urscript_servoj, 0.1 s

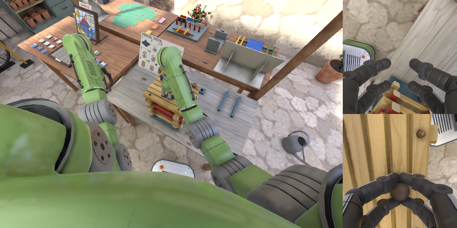R joints -37 17 47 53 107 163 -17, 487 102 329, 0 -1 -100, -94 33 0, 0, tips 19 -7 146, 18 6 146, -18 7 145, -18 -6 145. L joints 35 1 82 27 125 142 -78, 471 472 339, 0 0 -100, 98 22 0, 24, tips 19 20 147, 18 -20 147, -18 -20 146, -18 21 147. Torso joints 828. Base. Camera 95 15 914, 43 9 -90, 20 -98 0
servoj([-0.6385, 0.2997, 0.8200, 0.9315, 1.8598, 2.8398, -0.3039]) # right
rq_move(255) # right
set_thumb([0.019, -0.007, 0.146]) # right
set_index([0.018, 0.006, 0.146]) # right
set_middle([-0.018, 0.007, 0.145]) # right
set_ring([-0.018, -0.006, 0.145]) # right
servoj([0.6113, 0.0215, 1.4297, 0.4699, 2.1747, 2.4760, -1.3540]) # left
rq_move(206) # left
set_thumb([0.019, 0.020, 0.147]) # left
set_index([0.018, -0.020, 0.147]) # left
set_middle([-0.018, -0.020, 0.146]) # left
set_ring([-0.018, 0.021, 0.147]) # left
set_torso([0.828])
set_base([0.000, 0.000, 0.0000])

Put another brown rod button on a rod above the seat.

servoj([-0.7175, 0.5287, 0.5420, 0.9591, 1.9661, 2.7288, -0.1221]) # right
set_thumb([0.019, -0.003, 0.144]) # right
set_index([0.018, -0.001, 0.143]) # right
set_middle([-0.018, 0.001, 0.143]) # right
set_ring([-0.018, 0.001, 0.143]) # right
servoj([0.6116, 0.0222, 1.4301, 0.4685, 2.1746, 2.4774, -1.3550]) # left
rq_move(205) # left
set_index([0.018, -0.021, 0.147]) # left
set_middle([-0.018, -0.021, 0.147]) # left
set_base([0.000, 0.000, -0.0002])
